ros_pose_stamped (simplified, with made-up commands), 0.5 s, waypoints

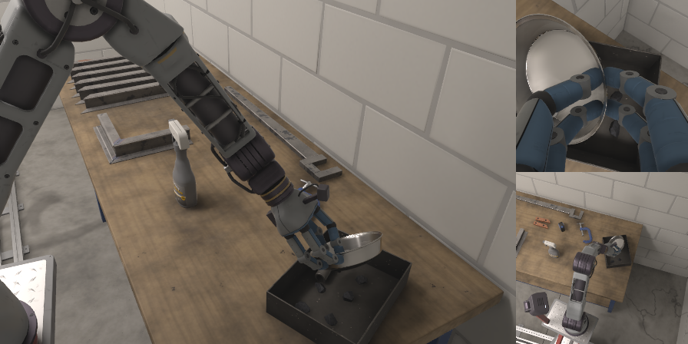R 838 -47 1041, 49 -47 -73, -69 -72 1, 0, tips 18 -5 146, 18 7 147, -18 7 146, -18 -5 145. Base. Camera 504 -559 1623, 29 78 -55, 94 -34 0
pose: {position: {x: 0.8380, y: -0.0466, z: 1.0410}, orientation: {x: 0.864, y: -0.348, z: 0.338, w: 0.139}}
gripper: {position: 0.0000}
thumb: {thumb_x: 0.0183, thumb_y: -0.0052, thumb_z: 0.1458}
index: {index_x: 0.0184, index_y: 0.0068, index_z: 0.1467}
middle: {middle_x: -0.0184, middle_y: 0.0066, middle_z: 0.1462}
ring: {ring_x: -0.0184, ring_y: -0.0054, ring_z: 0.1450}
base: {forward: 0.0000, left: 0.0000, turn_left: 0.000}

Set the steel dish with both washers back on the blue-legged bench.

pose: {position: {x: 0.7970, y: 0.0031, z: 1.0492}, orientation: {x: 0.761, y: -0.591, z: 0.265, w: 0.021}}
thumb: {thumb_x: 0.0203, thumb_y: 0.0239, thumb_z: 0.1257}
index: {index_x: 0.0154, index_y: -0.0353, index_z: 0.1127}
middle: {middle_x: -0.0214, middle_y: -0.0302, middle_z: 0.1222}
ring: {ring_x: -0.0214, ring_y: 0.0318, ring_z: 0.1158}
base: {forward: 0.0000, left: 0.0001, turn_left: 0.000}
